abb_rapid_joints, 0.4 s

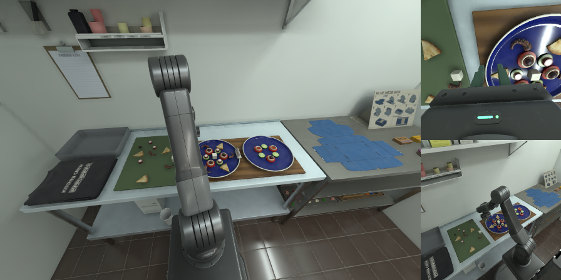R joints -11 45 85 0 50 11, 575 30 96, 0 -1 -100, 1 -100 1, 29. Torso joints 520. Base. Head -7 42. Camera -85 -10 718, 74 -9 -67, -12 -99 0
MoveAbsJ [-10.7,44.8,85.3,-0.5,50.0,10.5], vmax, fine, tool0;
g_MoveTo 29.0;
Set_torso [519.8];
Set_base [0.0,0.0,0.0];
Set_head [-6.9,42.0];

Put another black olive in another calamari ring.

MoveAbsJ [-21.5,49.1,76.1,-0.1,54.8,21.0], vmax, fine, tool0;
Set_base [0.0,0.1,0.0];
Set_head [-6.8,42.0];
